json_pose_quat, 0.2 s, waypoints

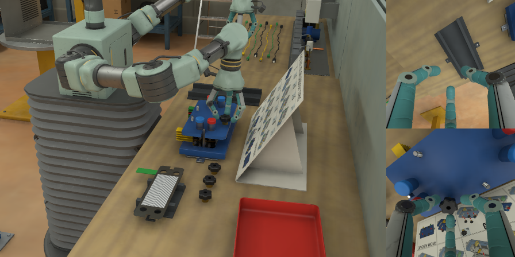R 513 -171 107, -4 -4 -100, 86 51 -5, 43, tips 0 -29 146, 25 15 146, -26 14 147. L 492 266 237, 0 0 -100, 0 -100 0, 44, tips 0 30 147, 26 -15 146, -26 -15 146. Base. Camera 684 -1395 692, -19 87 -46, 97 22 1
{"right": {"position": [0.513, -0.171, 0.107], "rotation": [0.006, -0.494, -0.869, 0.026], "gripper": 0.043, "thumb": [0.000, -0.029, 0.146], "index": [0.025, 0.015, 0.146], "middle": [-0.026, 0.014, 0.147]}, "left": {"position": [0.492, 0.266, 0.237], "rotation": [0.000, 1.000, 0.000, -0.001], "gripper": 0.044, "thumb": [0.000, 0.030, 0.147], "index": [0.026, -0.015, 0.146], "middle": [-0.026, -0.015, 0.146]}, "base": [0.000, 0.000, 0.000]}

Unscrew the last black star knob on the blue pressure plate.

{"right": {"rotation": [0.004, -0.492, -0.870, 0.027], "gripper": 0.035, "thumb": [0.000, -0.025, 0.147], "index": [0.021, 0.013, 0.147], "middle": [-0.021, 0.012, 0.147]}, "left": {"index": [0.026, -0.015, 0.147], "middle": [-0.025, -0.015, 0.147]}}
